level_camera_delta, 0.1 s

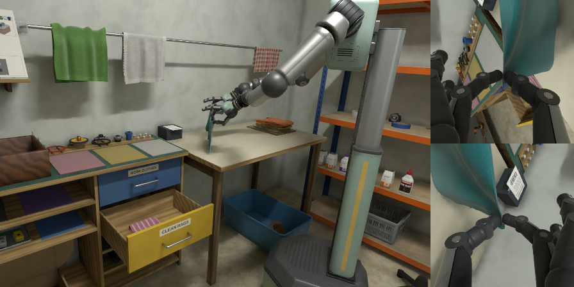R 4 324 1775, -78 62 -2, -62 -78 -1, 0, tips 0 -11 144, 23 78 145, 0 7 145, -23 78 145. L 13 328 1517, -71 62 33, 62 78 -12, 0, tips 0 11 144, 23 -78 145, 0 -7 145, -23 -78 145. Base. Camera 1286, 2 29 96, 100 -6 0

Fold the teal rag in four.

R500500500t500506498i500500500m500492497r500500499 L500500500500500500499t500493497i500500500m500508497r500500500 B500500500
